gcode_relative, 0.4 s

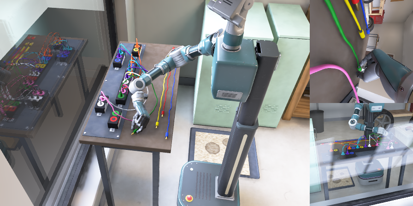R 448 113 13, 36 67 -65, -88 47 -1, 9, tips 15 30 124, 15 63 125, 7 43 74, -10 40 66, -21 39 60. Base. Camera 196 1061 1120, 12 -72 -69, -99 -16 0

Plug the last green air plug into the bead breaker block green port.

G91 G1 X0.0 Y1.0 Z-6.0 A0.0 B0.2 C0.5 S8.6
